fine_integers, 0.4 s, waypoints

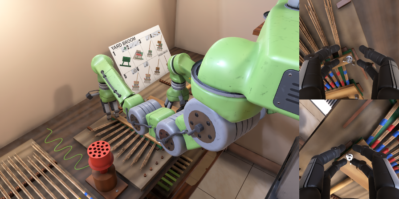R 384 -119 75, 1 0 -100, 66 75 0, 14, tips 19 -15 147, 18 15 147, -18 12 145, -18 -13 146. L 631 56 66, 0 0 -100, 90 -44 0, 41, tips 18 29 146, 18 -28 147, -18 -31 146, -18 27 145. Base. Camera -34 554 748, 52 -61 -60, -77 -64 -2
38448,-11942,7491,11020,29322,3,1363,1877,-1485,14702,1842,1478,14682,-1842,1196,14534,-1842,-1292,14611,63100,5615,6610,26691,16548,-58,4095,1840,2868,14646,1842,-2827,14682,-1842,-3060,14590,-1842,2658,14517,0,0,0

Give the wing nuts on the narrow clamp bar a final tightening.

38171,-13570,8431,-4036,31121,50,1336,1878,-1491,14701,1842,1462,14688,-1842,1417,14622,-1842,-1477,14686,63097,5604,6655,26631,16661,-65,4237,1840,2925,14642,1842,-2944,14674,-1842,-2910,14625,-1842,2886,14624,1,-2,-6
